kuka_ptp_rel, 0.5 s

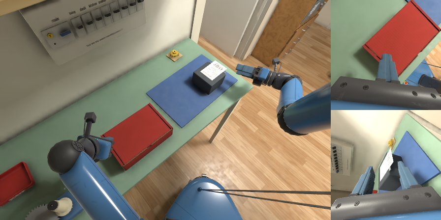R joints 85 11 59 81 -87 129, 331 -587 114, 98 8 -17, -10 -53 -84, 55. L joints -9 11 96 26 -91 125, 538 48 160, 18 -47 -87, -93 -37 0, 0. Torso joints 831. Base. Camera 250 114 770, 30 -41 -86, -80 -60 1

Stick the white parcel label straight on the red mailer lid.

R: PTP_REL {A1 -4.27, A2 0.86, A3 -2.69, A4 2.06, A5 4.08, A6 -1.37}
L: PTP_REL {A1 -0.01, A2 0.04, A3 -0.10, A4 -0.01, A5 0.03, A6 0.00}
